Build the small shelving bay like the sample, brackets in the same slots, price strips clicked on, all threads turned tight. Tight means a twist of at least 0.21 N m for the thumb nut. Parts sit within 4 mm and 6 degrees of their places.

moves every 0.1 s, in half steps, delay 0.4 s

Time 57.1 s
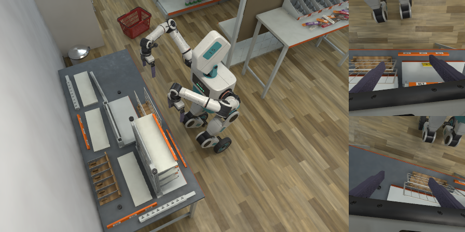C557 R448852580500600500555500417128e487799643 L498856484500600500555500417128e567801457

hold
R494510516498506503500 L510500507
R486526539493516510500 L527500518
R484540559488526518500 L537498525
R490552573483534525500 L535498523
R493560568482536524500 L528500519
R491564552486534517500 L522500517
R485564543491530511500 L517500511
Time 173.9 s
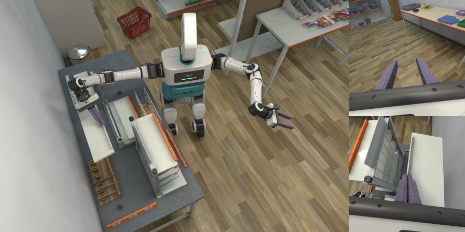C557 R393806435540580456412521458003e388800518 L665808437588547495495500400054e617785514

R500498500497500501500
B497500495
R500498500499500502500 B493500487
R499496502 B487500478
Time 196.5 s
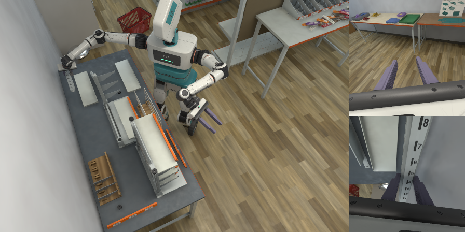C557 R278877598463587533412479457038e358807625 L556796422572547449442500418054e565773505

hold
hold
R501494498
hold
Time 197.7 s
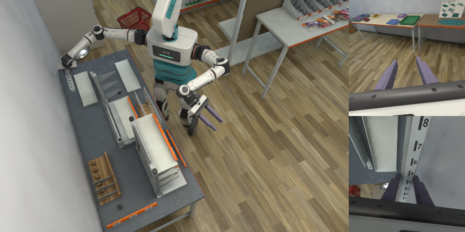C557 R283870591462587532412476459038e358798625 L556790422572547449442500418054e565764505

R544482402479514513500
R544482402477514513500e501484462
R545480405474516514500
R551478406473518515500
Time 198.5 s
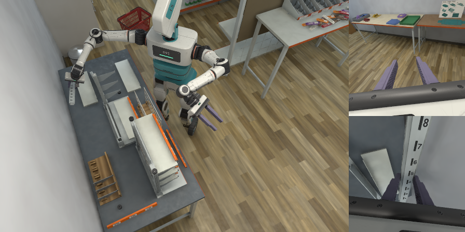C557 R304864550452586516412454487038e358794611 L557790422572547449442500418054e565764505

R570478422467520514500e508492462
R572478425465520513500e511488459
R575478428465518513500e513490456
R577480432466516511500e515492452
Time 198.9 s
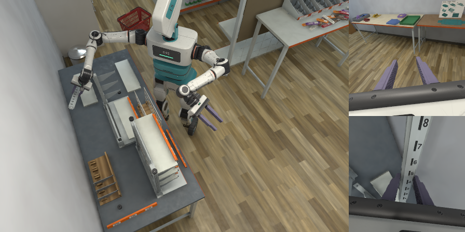C557 R316860532445583505417445509038e359793603 L557790422572547449442500418054e565764505

R581480434467516509500
R582482435466516508500
R584482436466516508500
R584484436467516507500
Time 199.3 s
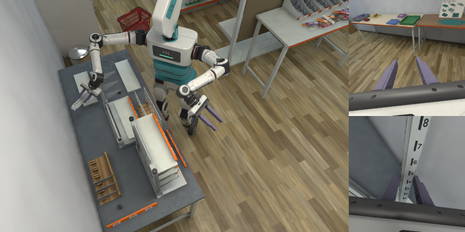C557 R334856514436576491427443538038e361791594 L557790422572547449442500418054e565764505

R584484436467514507500
R583486438467514507500
R585488439468514505500e552506429
R586490437468512505500
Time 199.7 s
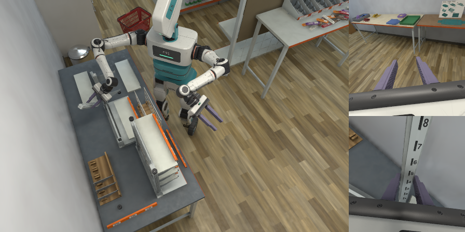C557 R352852499430568480436452561038e366791581 L557790422572547449442500418054e565764505

R584492436466510504500
R584496436467510502500e568514438
R581500437468510500500e581500437
R572506440471508500500
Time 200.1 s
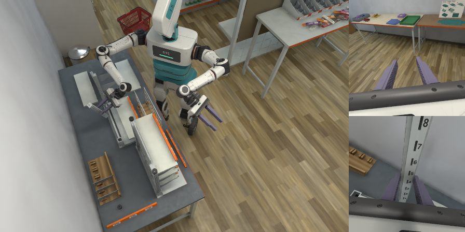C557 R370850485425560472446468578038e376793565 L557790422572547449442500418054e565764505

R559510448476506500500e564514461
R541518465480504501500e553508471
R523520480486504500500e537508481
R508514491493502500500e518506491
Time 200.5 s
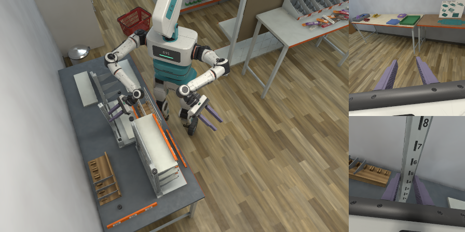C557 R388850471421551465453488587038e392795551 L557790422572547449442500418054e565764505

R502506497e503504499
hold
hold
hold
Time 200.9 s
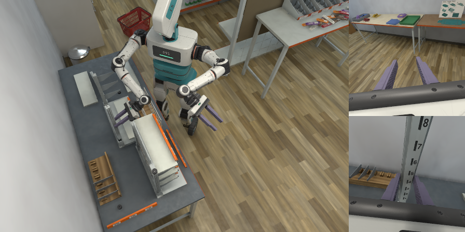C557 R396854464420546461456500590038e404798544 L557790422572547449442500418054e565764505

hold
R508480520
R516464537
R517460543e486460510
R515464542e494452508
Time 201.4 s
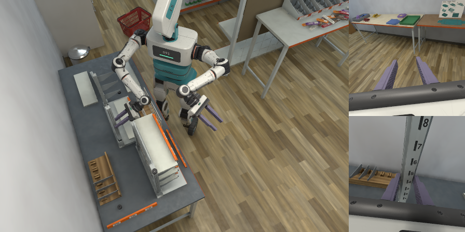C557 R396855463420546461456500590038e404799544 L557790422572547449442500418054e565764505

R513470535
R509476526
R504486515
hold
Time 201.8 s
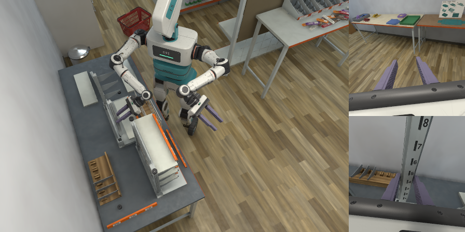C557 R399848471420546460456500590038e401794545 L557790422572547449442500418054e565764505

hold
hold
B496500496
B484500483
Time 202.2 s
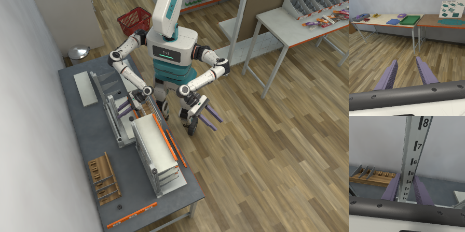C557 R401844475420546461456500590038e400788547 L557790422572547449442500418054e565764505

B469501466
R499494509497500501500 L497494508 B456502452
B448502445
L499498502 B447502444
L500500500 B452503449
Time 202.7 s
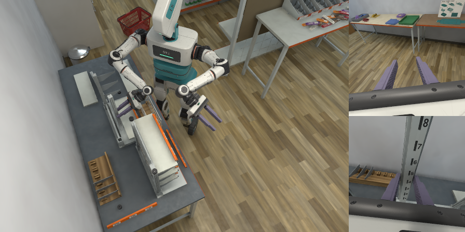C557 R399845479419546463458499591038e400789551 L554791422571547448441500419054e564764506

B463502460
L502502497 B478501476
R501500496 L502504494
R500500493 L502506494
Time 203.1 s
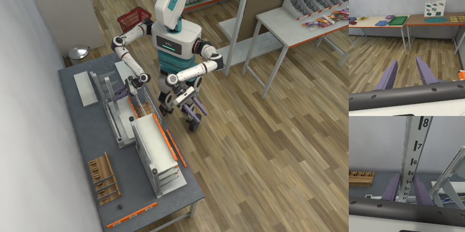C557 R390845511415546474471500596038e401789586 L536790434563547439430500428054e556764515

R502500494 L503504495
hold
hold
hold
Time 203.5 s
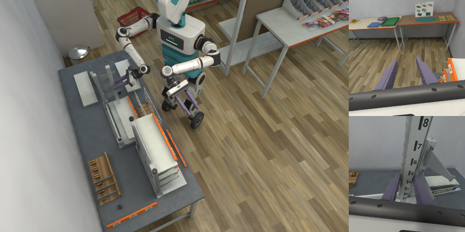C557 R387844536413546483481501598038e405788605 L524790444556547432423500436054e553764521

hold
hold
hold
R515500527507498497500e497478508
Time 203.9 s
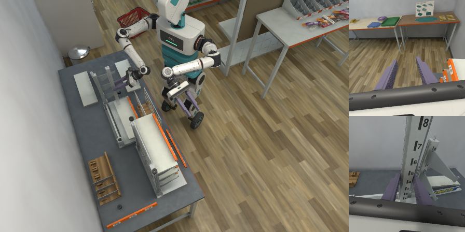C557 R388844534413546483481500598038e405789603 L524790443557547432423500436054e554764520

R530502556514498493500e500450514
R542498581521498487500e503430521
R552494595523498484500e505420528
R551492604526496483500e499426538
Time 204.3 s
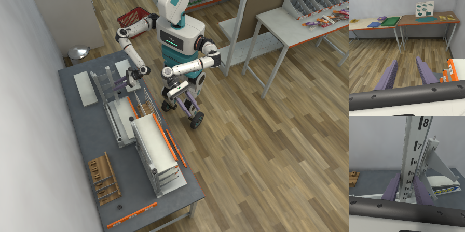C557 R388845535413546483481500598038e405789603 L524790442557547432423500436054e554764520

R544490607527494482500e492434548
R532492611529490478500e482442563
R521496613530488477500e468460577
R505502614531484475500e452482593
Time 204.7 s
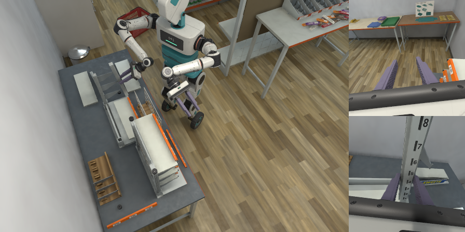C557 R398844553419557488477487596038e405775608 L524790442557547432423500436054e554764520

R489508613533480476500e443498606
R471516608533476476500e441516620
R458522602534474475500e449530630
R449530591533474476500e453552630
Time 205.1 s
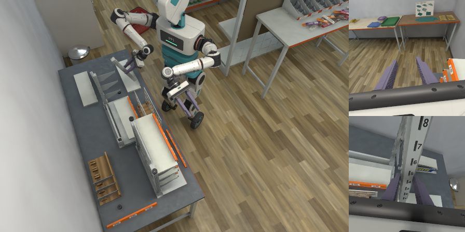C557 R404844577431572495465472589038e401763622 L525790442557547432423500436054e554764520

R441538581532472478500
R433546571531470480500
R429550563528470483500
R427556555527470485500e494564573
